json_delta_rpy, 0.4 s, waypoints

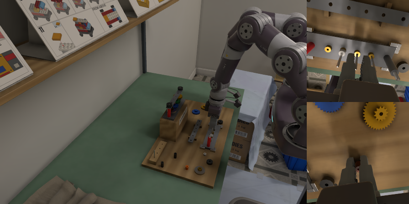R 387 -179 35, 0 0 -100, 2 -100 0, 10. L 373 -7 74, 0 0 -100, 2 -100 0, 13. Base. Camera 253 937 789, 34 -77 -54, -91 -40 -1

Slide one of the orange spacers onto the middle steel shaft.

{"right": {"position": {"x": -8.5, "y": 20.5, "z": 38.6}, "grip": 0.00}, "left": {"position": {"x": 11.4, "y": 16.6, "z": 30.4}}}
